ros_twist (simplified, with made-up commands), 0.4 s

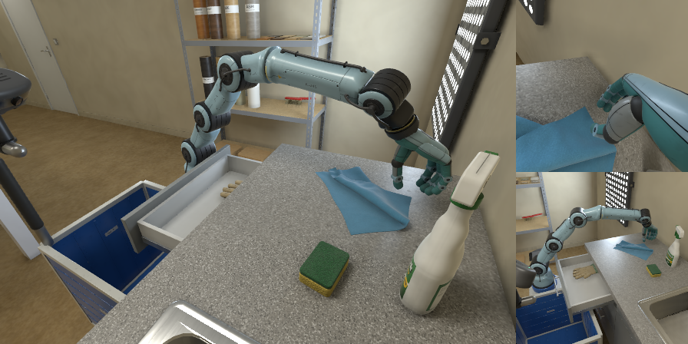R 111 -828 218, 0 0 -100, 44 -90 0, 37, tips 18 28 148, 25 83 149, 5 83 149, -15 83 145, -33 85 130. Camera -535 -755 594, 74 42 -52, 47 -88 -4

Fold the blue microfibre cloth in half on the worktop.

twist: {linear: {x: 0.013, y: 0.014, z: -0.028}, angular: {x: 0.00, y: 0.00, z: 0.21}}
gripper: {position: 0.037}
thumb: {thumb_x: 0.000, thumb_y: 0.000, thumb_z: 0.000}
index: {index_x: 0.000, index_y: 0.000, index_z: 0.000}
middle: {middle_x: 0.000, middle_y: 0.000, middle_z: 0.000}
ring: {ring_x: 0.000, ring_y: 0.000, ring_z: 0.000}
little: {little_x: 0.000, little_y: 0.000, little_z: 0.000}
